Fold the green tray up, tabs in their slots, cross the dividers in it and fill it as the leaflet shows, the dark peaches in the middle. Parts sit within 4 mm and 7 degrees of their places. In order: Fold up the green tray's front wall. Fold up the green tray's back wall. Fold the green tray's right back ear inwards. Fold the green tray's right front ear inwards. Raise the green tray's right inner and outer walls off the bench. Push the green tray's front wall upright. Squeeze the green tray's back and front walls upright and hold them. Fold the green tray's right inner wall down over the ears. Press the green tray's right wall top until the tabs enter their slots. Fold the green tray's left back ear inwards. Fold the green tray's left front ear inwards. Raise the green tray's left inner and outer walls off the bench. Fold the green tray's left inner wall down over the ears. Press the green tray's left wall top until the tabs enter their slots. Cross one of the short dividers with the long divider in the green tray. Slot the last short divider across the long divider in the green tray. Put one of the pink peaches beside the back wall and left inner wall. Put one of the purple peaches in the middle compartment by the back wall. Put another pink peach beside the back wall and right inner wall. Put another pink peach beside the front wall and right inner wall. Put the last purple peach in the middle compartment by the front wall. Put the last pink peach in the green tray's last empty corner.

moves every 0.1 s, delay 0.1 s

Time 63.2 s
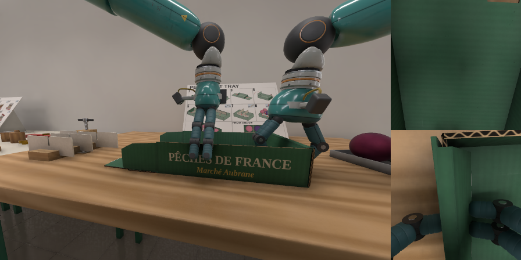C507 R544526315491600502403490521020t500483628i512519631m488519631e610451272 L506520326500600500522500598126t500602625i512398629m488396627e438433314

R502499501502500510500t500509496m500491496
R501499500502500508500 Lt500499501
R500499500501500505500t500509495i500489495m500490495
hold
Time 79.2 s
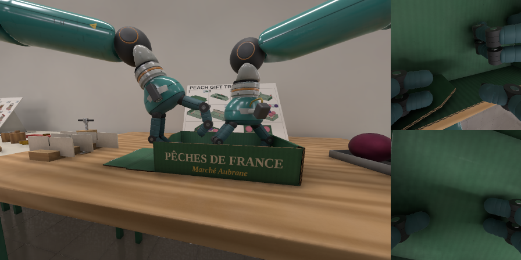C507 R525528325499600501401499488054t500465633i512536636m488536636e590454288 L497514317552585489583447481044t500531629i512470631m488470631e394455306

L473489521501496507500e492493491
Rt500500501i500505503 L467503523502494510500e491499492
Rm500508503 L463511524502493511500m500499500e490499491
L460514524502492512500e492499492
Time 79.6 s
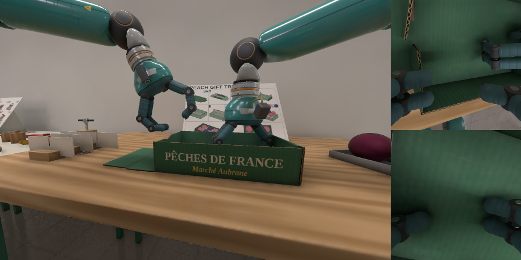C507 R525528325499600501401499488054t500465633i512536636m488536636e590454288 L484508326542590494589457486044t500531629i512470631m488471631e390451301

L460514524502493512500e493499493
L461515524502493512500
Ri500506503 L462515524502492512500
L464517522502492513500
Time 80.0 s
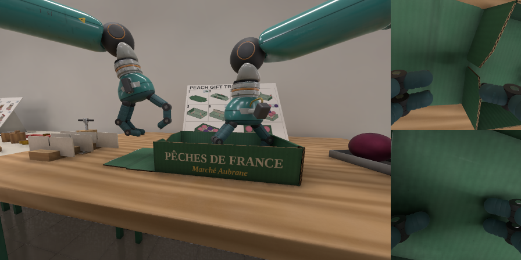C507 R525528325499600501401499488054t500465633i512536636m488536636e590454288 L469513335528596500596472494044t500531629i512470631m488470631e387451299

L468520520502493512500
Rt500499500 L478529514502496507500
L489536508501499503500
L496528504
